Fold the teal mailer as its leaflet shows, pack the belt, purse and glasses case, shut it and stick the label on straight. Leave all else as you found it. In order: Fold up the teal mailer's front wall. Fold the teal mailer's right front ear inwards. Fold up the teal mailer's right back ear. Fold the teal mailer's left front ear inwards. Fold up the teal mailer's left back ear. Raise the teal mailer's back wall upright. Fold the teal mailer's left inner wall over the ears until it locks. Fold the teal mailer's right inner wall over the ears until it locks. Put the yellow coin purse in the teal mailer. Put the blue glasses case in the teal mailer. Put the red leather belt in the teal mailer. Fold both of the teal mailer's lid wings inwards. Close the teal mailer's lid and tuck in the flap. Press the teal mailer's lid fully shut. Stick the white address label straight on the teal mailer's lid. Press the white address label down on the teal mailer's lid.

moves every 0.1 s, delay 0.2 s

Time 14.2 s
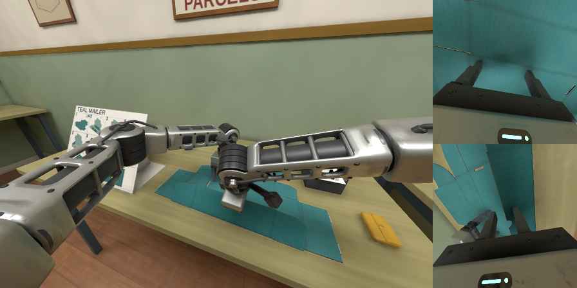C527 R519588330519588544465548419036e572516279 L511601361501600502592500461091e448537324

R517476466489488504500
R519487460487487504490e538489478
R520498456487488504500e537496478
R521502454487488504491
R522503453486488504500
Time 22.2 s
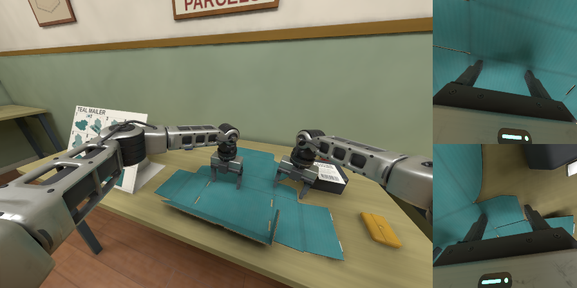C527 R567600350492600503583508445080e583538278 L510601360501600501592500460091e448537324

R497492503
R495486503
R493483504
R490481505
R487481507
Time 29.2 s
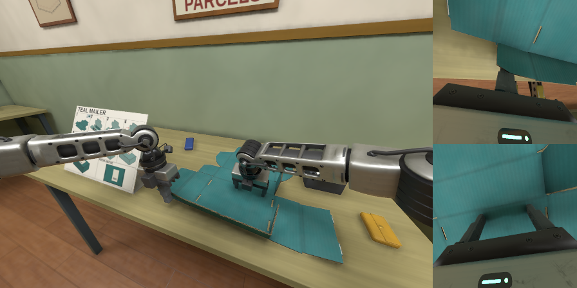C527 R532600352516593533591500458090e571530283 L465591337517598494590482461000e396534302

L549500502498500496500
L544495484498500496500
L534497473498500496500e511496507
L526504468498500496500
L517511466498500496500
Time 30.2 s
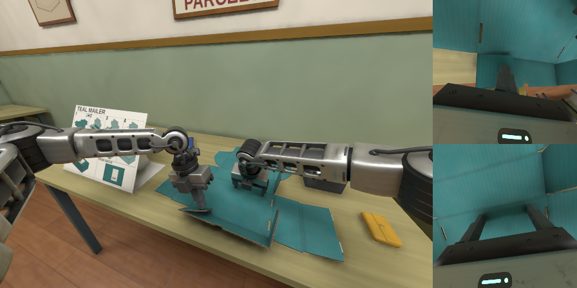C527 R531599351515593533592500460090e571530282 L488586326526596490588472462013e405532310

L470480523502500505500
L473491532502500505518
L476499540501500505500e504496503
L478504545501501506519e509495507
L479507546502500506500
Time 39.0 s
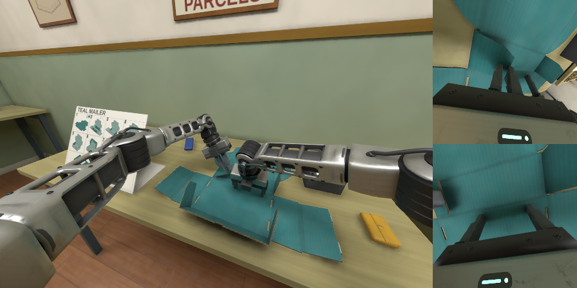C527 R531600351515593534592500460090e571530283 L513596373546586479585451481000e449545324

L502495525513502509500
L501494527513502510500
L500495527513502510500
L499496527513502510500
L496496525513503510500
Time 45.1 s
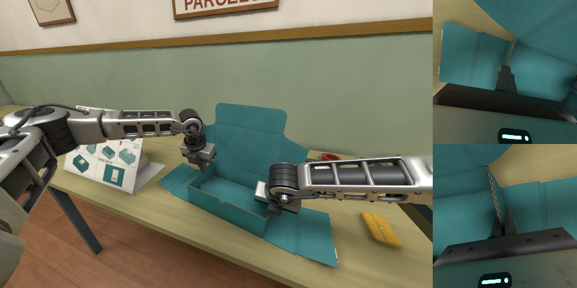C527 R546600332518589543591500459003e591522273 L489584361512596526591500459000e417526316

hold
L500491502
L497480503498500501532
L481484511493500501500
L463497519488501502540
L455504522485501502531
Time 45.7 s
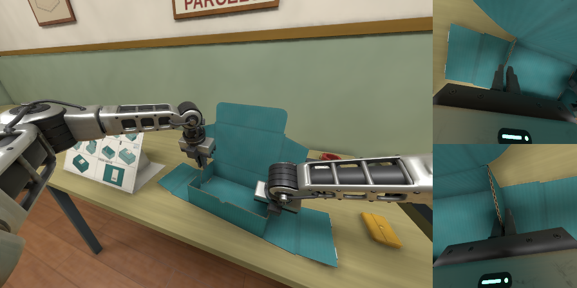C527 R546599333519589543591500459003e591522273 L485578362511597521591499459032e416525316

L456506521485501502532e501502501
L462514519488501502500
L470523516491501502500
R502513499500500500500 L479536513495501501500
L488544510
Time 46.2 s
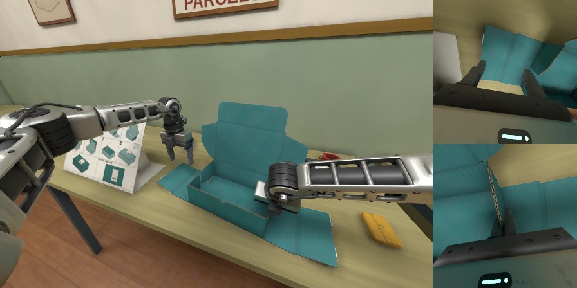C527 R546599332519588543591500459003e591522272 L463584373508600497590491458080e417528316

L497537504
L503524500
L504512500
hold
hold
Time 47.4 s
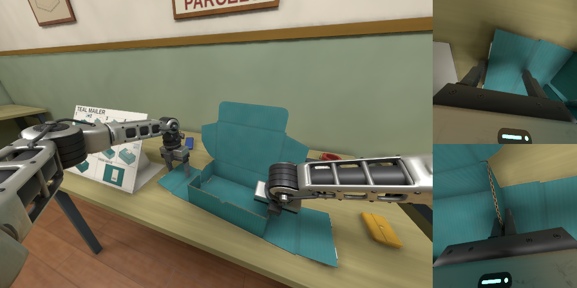C527 R546599332519588543591501459003e591522272 L461599374508600496590491458080e418534317

L504501499
L507501498
L507495498
L505488498500500500489
L506484497500501500500
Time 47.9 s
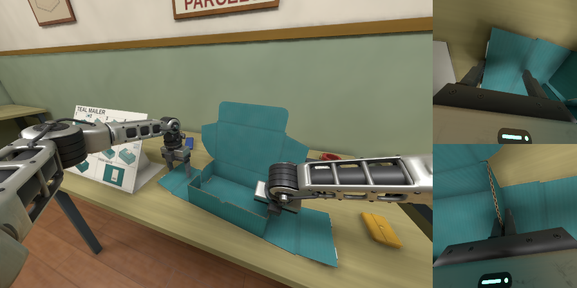C527 R546599332519589543591500459003e591522272 L462598373508600496590492458081e418534317

L508483496499502499484
L508483497499502498500
R499513500 L510486496498502498486
L511487495498502498500
L514492493499503497493e501493500
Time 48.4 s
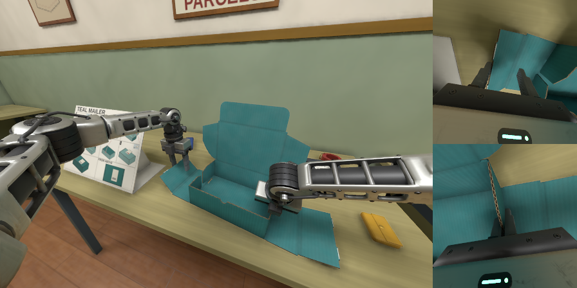C527 R547599332519589542591500458003e592522272 L465588372508600496589490456043e417530317

L515497493499503497500
L513504494498502498486
L504512499499501498500
L494515504
L493511504
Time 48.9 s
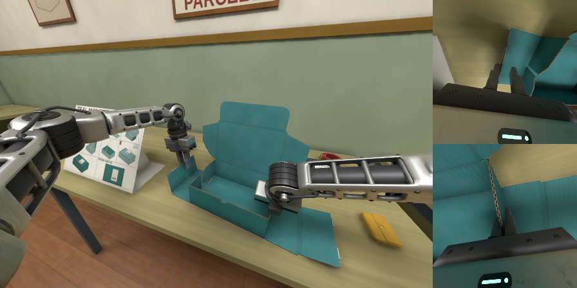C527 R547599332519589542591500458003e591522272 L470586368512599493587487452023e418528317

hold
hold
L501501501499500500477
hold
hold
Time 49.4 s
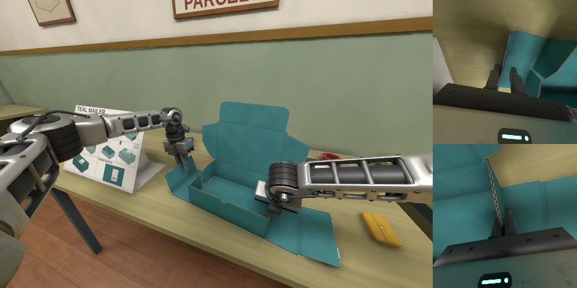C527 R547599332519589542591500458003e591522272 L468589369512599493587486452009e417530316

hold
L501501501501500502500
L503495500504500507500
L505488499506501512500
L509482497508501514500
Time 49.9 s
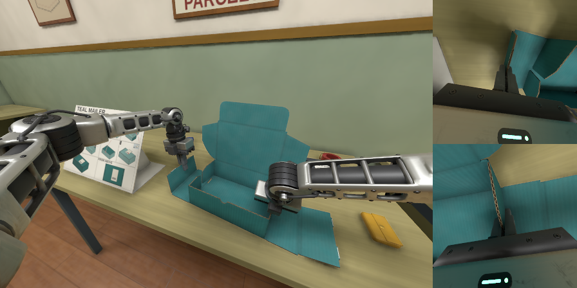C527 R547599332519589542591500458003e591522272 L469588369508600496587491452002e418529317

L513479494508500515500
L517479492508500515500
L520481490507501514500
L520487491505501509500
L520492491501501502530
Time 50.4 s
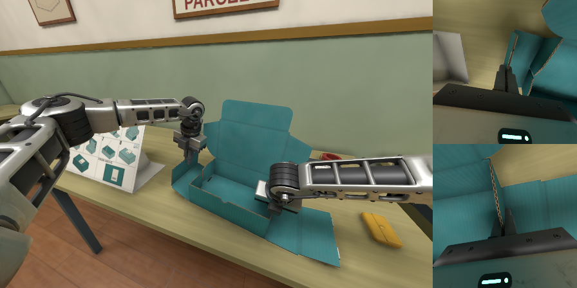C527 R547599333519589542591501458003e591522272 L475577365478597512585524454002e428520319

L528496486496501493500
L535498482492501486517
L534500483491500483500
L529501486491500483500
L525505488491500484500
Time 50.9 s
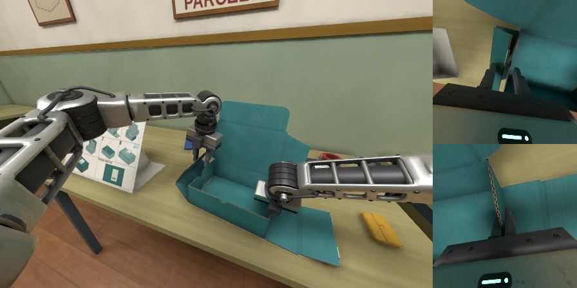C527 R547599333519589542591500458003e591522273 L490574357492600505587510452036e432520320

L522508489491500484492
L521510490491500485500e494509500
L520511490493500488484e497510501
L515512493500500492500e495509500
L509514496506500494485e490507498
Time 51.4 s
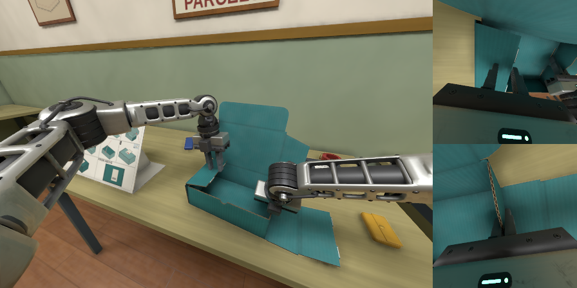C527 R547600333519589542591500458003e591522273 L502577351519598490586478453015e429526321

L501518501511500498500e489503497
L493523505515499502500
L489524508517498503500
L488522508517498503500
L487518508516497504500
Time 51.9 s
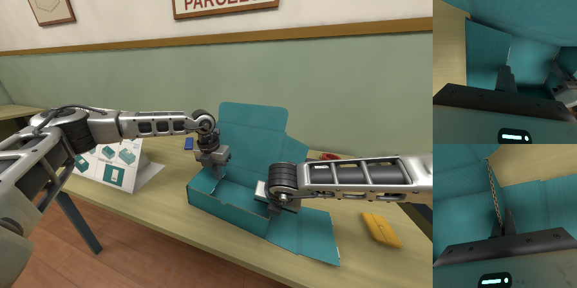C527 R546600333519589542591500459003e591522273 L502587351521597513586488450000e423528319

L486514508516496503500
L487509508515496502500
L489505507513496502500
L488504507512496503500
L487503507511496503500
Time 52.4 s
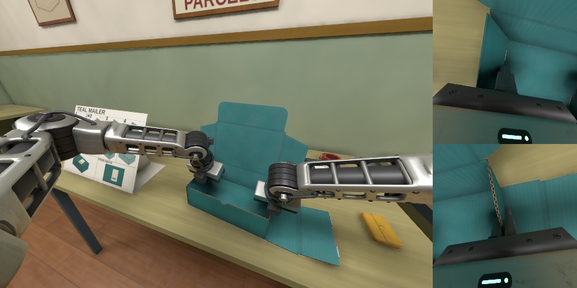C527 R546600333519589542591500459003e591522273 L496593354516590541589505454000e418530317

L487503507507497502500
L488504508503498501500
L489507508
L489509507
L491511506
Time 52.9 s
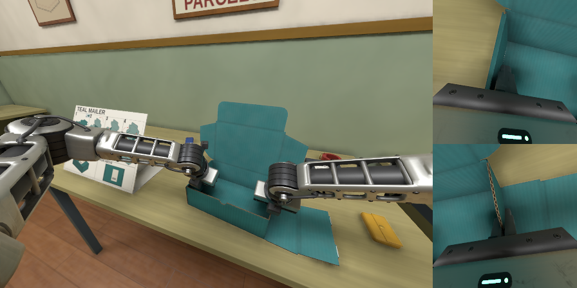C527 R546600333519589542591501459003e591523273 L491595356514585551590511457000e415531315

L492516505
L492520505
R505512498500500499527 L492523504
L493522504
hold
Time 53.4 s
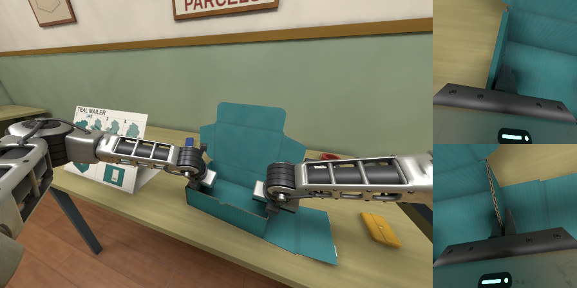C527 R545600333519589542591501459003e590523274 L491597357514584552590512457000e415532316

hold
hold
L493520505
hold
hold
L492510506
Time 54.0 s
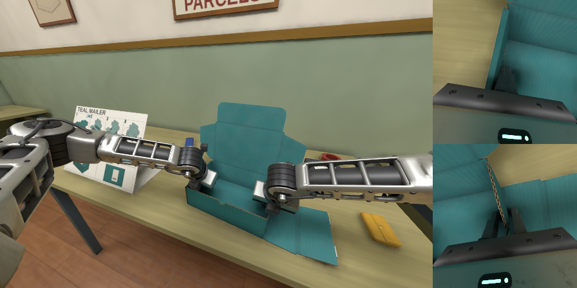C527 R545600333518589543591502459028e591523273 L491597356513585551589512457000e415532316

L491502507
L491505507
L492511507
L493518506
L493523506
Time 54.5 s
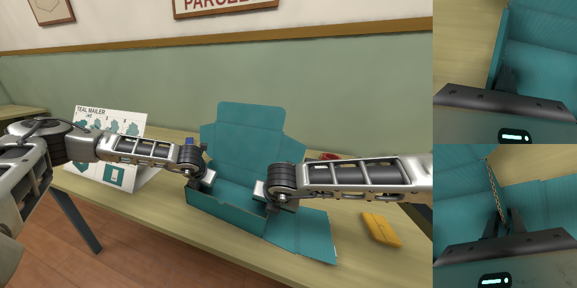C527 R545600333517588543591502459027e591523273 L490597356513585551590512457000e415532316

L492524506
hold
hold
hold
hold
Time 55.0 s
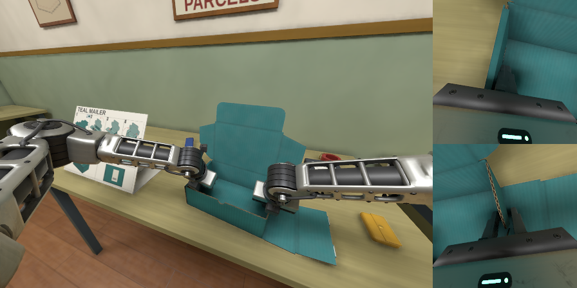C527 R545600333517588544591502459027e591523273 L490598357513585551589512457000e415533316

R502493491495501501507
R498474484491502504510
R491457486491501506500e505476490 L495521503
R490456486490501506507e504476490
R496463486490501507500
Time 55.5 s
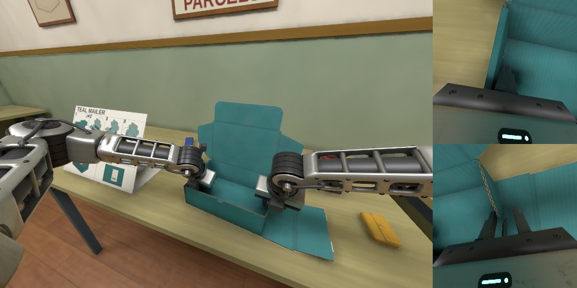C527 R544589327513593534590503457037e593517270 L489598357511585551590513457000e415532316

R506473487490501507515
R523486488490501507500 L496521503
R536498489490501507514
R543506489490502507500
R543510489491502507507
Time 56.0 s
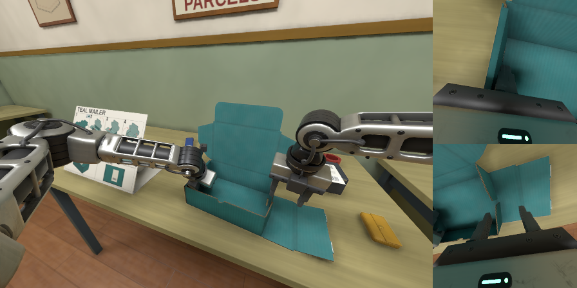C527 R552577319500599516589507455073e603515261 L489598357511586551589513457000e415533316

R537518491492501505500
R529527493494500503500
R520537494e510515491
R512542496e506516496
R503535500e501513502
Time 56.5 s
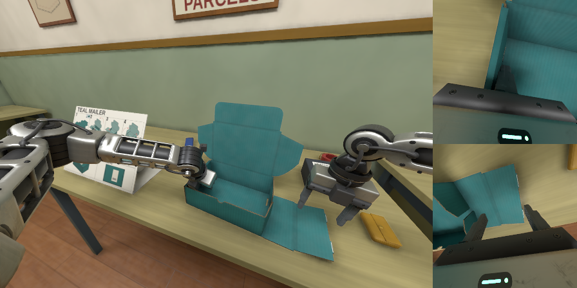C527 R570589313492600504587509452080e614523252 L489598357511586550589513457000e415533316

R497524503
R496513504
hold
hold
hold
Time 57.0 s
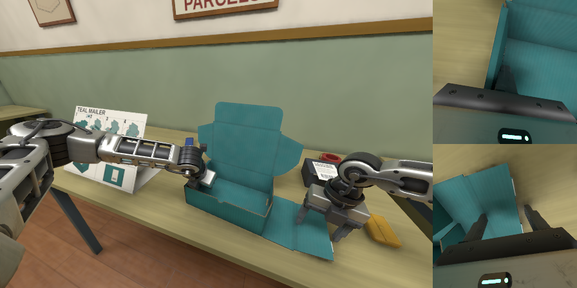C527 R570600313492600504587509452080e613528253 L489598357511586550589513457000e415532316

R498501508499498500500
R497501513499496500500
R495502511
R494501506500499500500
R494495504
R495488504500500500490
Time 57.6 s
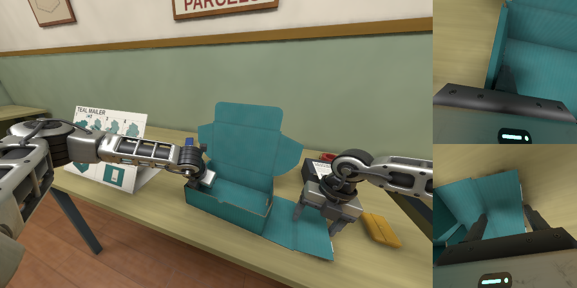C527 R569600317492600504589509455080e611528256 L489598357511586550589513457000e415532316

R494484504
R494482505500500501474
R492483505
R489487506501500502486
R489488506501500503500
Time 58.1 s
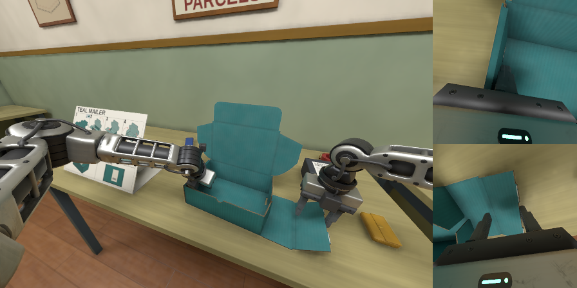C527 R567591318492600504589509456056e610524257 L489598358511586550589513457000e414532316

R486492508501500503493
R485498509501500503500
R486505508501500503485
R496512503
R506514499
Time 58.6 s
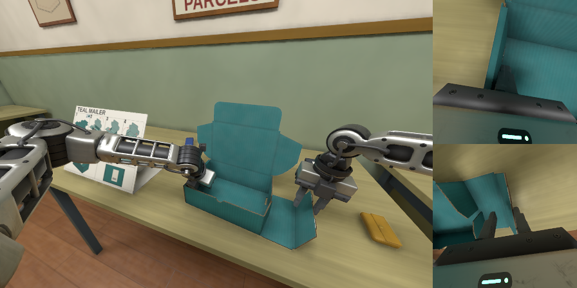C527 R561586321489599506589513456025e608524259 L489598358511586550589513457000e414532316

R506510499
R502505501
hold
R500502501499500500478
hold
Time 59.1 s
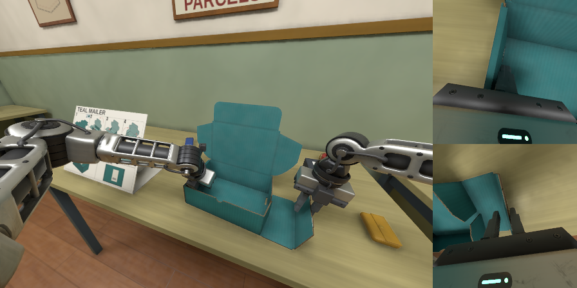C527 R562590320487599507589514456022e609525258 L489598357511586550589513457000e414532316

R499502502
hold
R500501502499500499500
R498495503497500493500
R495488505494500488500e478483519
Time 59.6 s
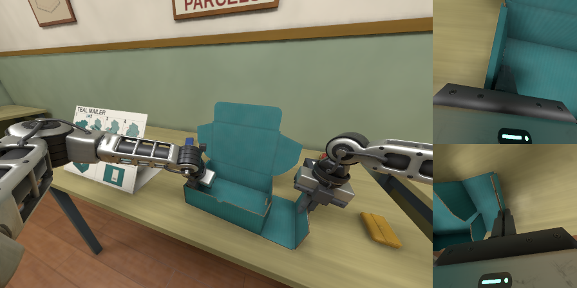C527 R562590320487599506589514456003e609525258 L489598357511586550589513457000e414532316

R491483507492500485500e468477524
R488480508492500484500e463480525
R484480509492500484500
R482482511493500485500
R482487511495500490500
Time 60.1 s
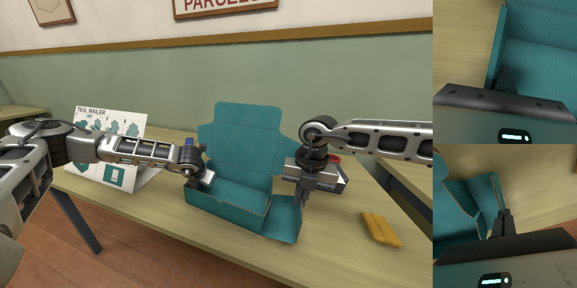C527 R557581322512599494589487456003e591516271 L489598357511586550589513457000e415532316

R481492511499500497530
R473497515504500507500
R465500520508500514527
R466500519509500517500
R470502517508500517500
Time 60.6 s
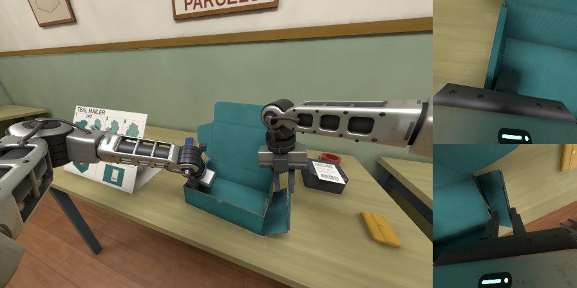C527 R547575327521597489587476457033e579514276 L489598357511586550589513457000e414532316

R475505515508500517500
R478508513508500517491
R479510513507500515500
R479512513506500512478
R485513510507500505500
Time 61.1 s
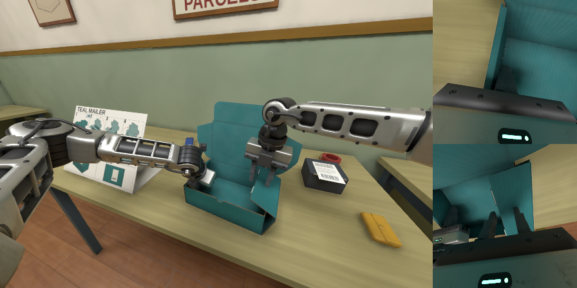C527 R531576336487599506589514456028e583521277 L489598357511586550589513457000e414532316

R492514506508500499486
R499519502507501492500e498493499
R506524498507501486500e495491500
R511524496507502484500e494492501
R512522496506503484500
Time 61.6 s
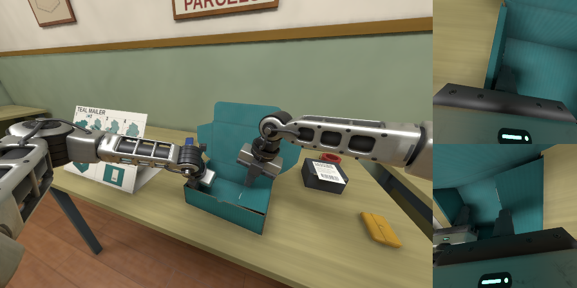C527 R525582338485597519588521458000e583522277 L489598357511586550589513457000e414532316

R513519495506503484500
R514516495506503485500
R513510495506504486500
R510505495506504488500
R511504495505504489500
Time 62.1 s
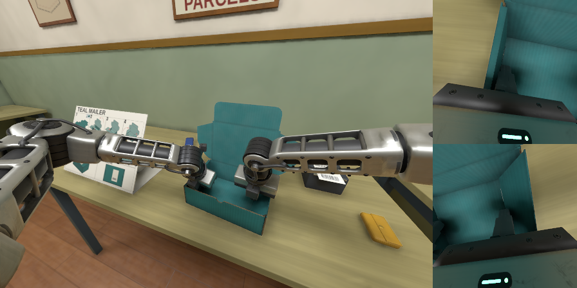C527 R532593335518593533589499455000e577517278 L489598357511586550589513457000e415532316

R512503495504504489500
R512503495502503493500
R512505495500501497500
R512507496
R512508497
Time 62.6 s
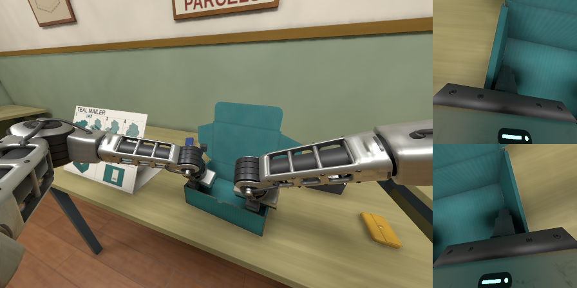C527 R537595331534585540586489450000e574515278 L489598357512586550589513456000e415532316

R510513498499501499500
R509518498
R508522498
R508526499
R507524499
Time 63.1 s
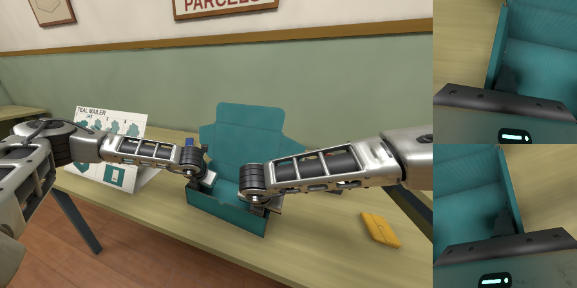C527 R539597331534585541586489450000e575516279 L490599357512586550589513457000e416533317

hold
hold
hold
R503509502 L498508502
R497496503 L504496499e501496500
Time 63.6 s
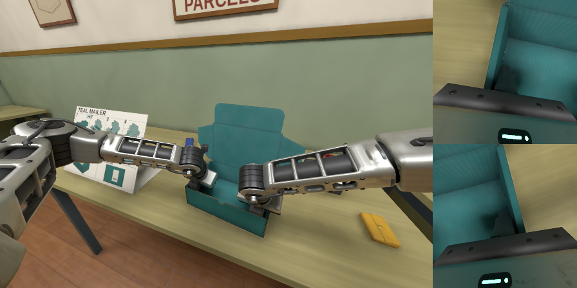C527 R539598331534586539586488450000e575517279 L490599357512586550589513457000e416533317

R491486505 L509486495
R486481504 L511481492
R490486502 L507486494
R496495501
hold
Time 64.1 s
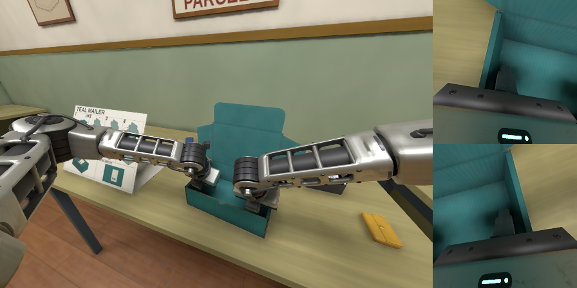C527 R535592331535585539586488450000e572513278 L494593353512585551590512458000e417529316

hold
hold
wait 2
R500501499
hold
hold
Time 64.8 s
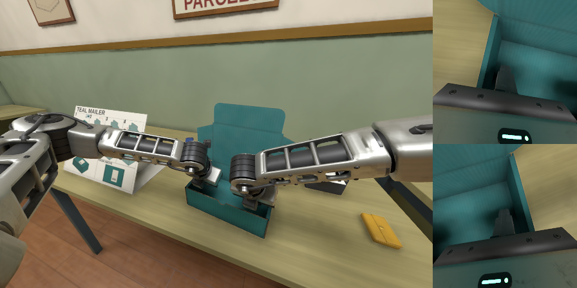C527 R534592331535585539586488450000e572513278 L494593353513585551590512458000e417530316

hold
R500499500 L500499499
R500494500e499492499 L500494499e500493500
R500486500e499485499 L500486500e500485500
R500480500e500481500 L500480500e500480500
R500475500e500477499 L500475500e499478500
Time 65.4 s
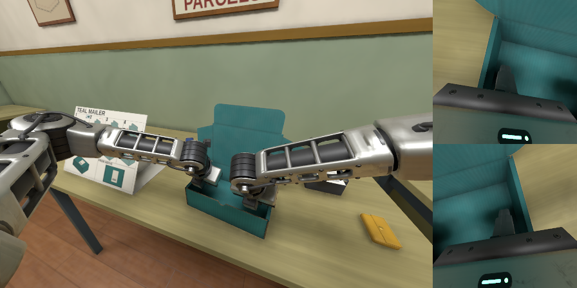C527 R534591330535585539586488450000e572513278 L494592353512585552590512459000e417530316

R500476500e500477499 L500476500e499478500
R500480500e500480500 L500479500e500480500
R500482500e500481501 L500482500e500481500
R500481500e500480501 L500481500e500480500
R500479500e500479500 L500479500e500478500
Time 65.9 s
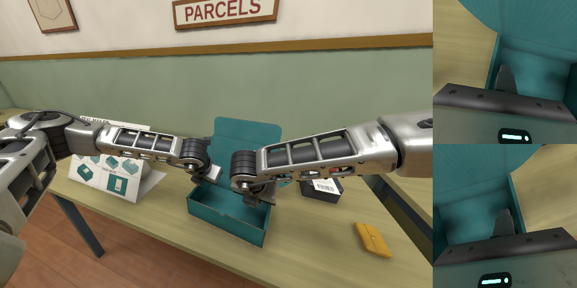C527 R534590330535585539586488450000e572512277 L494590353512585551590512458000e417528316

R500480500e500480500 L500479500e500479500
R500480500e500480500 L500480500e500480500
R500482501e499481501 L500483500e501481500
R500487500e499483502 L500488500e501483501
R500494500 L500494500
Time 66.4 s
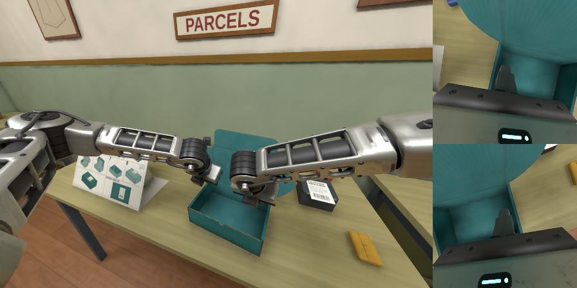C527 R534590331535585539586488450000e572512277 L494591353512585551590512458000e417528316

hold
R500501500
hold
hold
R506499493503513504510 L481491501499493499512
